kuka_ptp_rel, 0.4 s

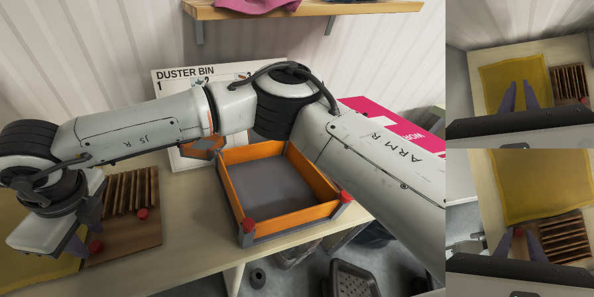R joints 97 -12 -94 83 -89 72 25, 368 206 48, 9 24 -97, 94 -33 0, 37. L joints 130 57 -123 91 -77 79 29, 535 372 164, 25 1 -97, 2 -100 0, 20. Torso joints 212. Base. Head -15 42. Camera 151 -22 437, 72 -19 -67, -26 -97 0

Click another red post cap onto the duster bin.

R: PTP_REL {A1 -0.78, A2 -0.12, A3 -0.84, A4 0.14, A5 -0.77, A6 -0.77, A7 0.33}
